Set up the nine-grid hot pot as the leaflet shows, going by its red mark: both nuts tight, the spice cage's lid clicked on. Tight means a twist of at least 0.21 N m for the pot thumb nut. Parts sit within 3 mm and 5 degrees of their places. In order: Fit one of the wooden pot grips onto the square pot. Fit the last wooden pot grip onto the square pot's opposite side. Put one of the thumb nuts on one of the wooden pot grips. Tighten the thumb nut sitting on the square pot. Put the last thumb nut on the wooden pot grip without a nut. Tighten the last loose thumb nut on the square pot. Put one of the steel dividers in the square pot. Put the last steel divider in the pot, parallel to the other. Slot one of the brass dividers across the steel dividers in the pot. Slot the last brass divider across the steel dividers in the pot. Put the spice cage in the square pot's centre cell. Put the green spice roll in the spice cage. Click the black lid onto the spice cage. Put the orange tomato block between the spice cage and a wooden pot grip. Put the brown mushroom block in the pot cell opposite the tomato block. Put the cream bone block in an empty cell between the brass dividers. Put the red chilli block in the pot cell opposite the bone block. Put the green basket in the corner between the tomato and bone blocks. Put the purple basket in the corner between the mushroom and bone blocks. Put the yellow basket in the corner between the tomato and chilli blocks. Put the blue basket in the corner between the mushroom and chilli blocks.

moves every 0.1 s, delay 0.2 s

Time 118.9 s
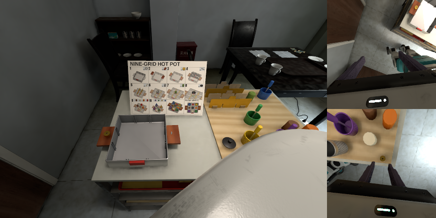C545 R675622309499600500600501498050e626542254 L398521235500600500582500557128e400484166 E466545

hold
R500500500
hold
hold
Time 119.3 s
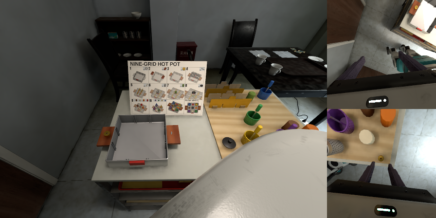C545 R676624309500600500600500498050e626544254 L398521235500600500582500557128e400484166 E466545

R500506502
R499512504
R498520507
R497526508499499499500
R498524506
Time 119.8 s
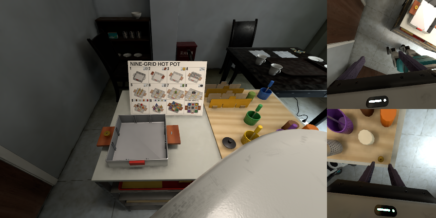C545 R676628310500600500600500498050e626546256 L398521235500600500582500557128e400484166 E466545

R499519503500500500500
R500513501
R500507500
R500503500
